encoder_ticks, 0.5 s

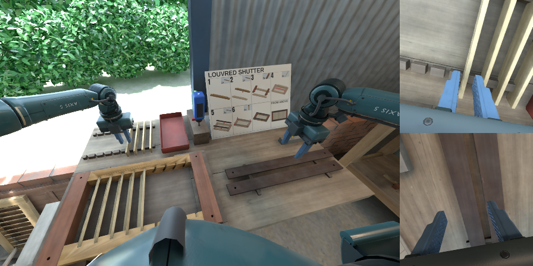R joints 99 77 -104 110 -90 84 -62, 399 -384 106, 0 0 -100, -100 -8 0, 60. L joints 92 31 -108 65 -81 75 -143, 580 233 55, 0 0 -100, 8 -100 0, 20. Torso joints 410. Base. Head -9 43. Camera 111 -13 493, 72 -11 -68, -15 -99 0
3174,2928,863,3298,1028,3009,1340,60,3094,2401,815,2791,1124,2903,424,20,410,0,0,2048,1949,2537

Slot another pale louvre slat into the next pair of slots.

3174,2928,863,3298,1028,3009,1339,60,3069,2393,811,2780,1113,2880,425,20,410,0,0,2048,1949,2537
